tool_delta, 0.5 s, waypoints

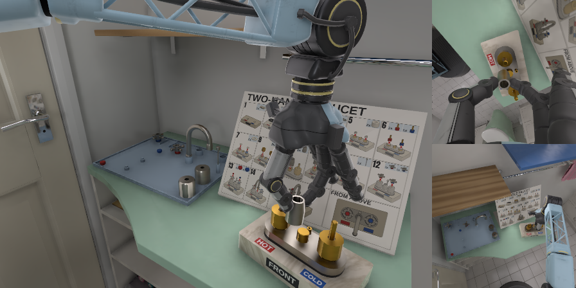R 140 273 386, 0 100 0, 93 0 36, 20, tips 0 -23 176, 30 107 171, 0 21 178, -30 105 172. Camera 1250, 0 40 92, 100 1 0

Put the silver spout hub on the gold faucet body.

R491518519500500489485t500513495i500502499m500480492r500503498
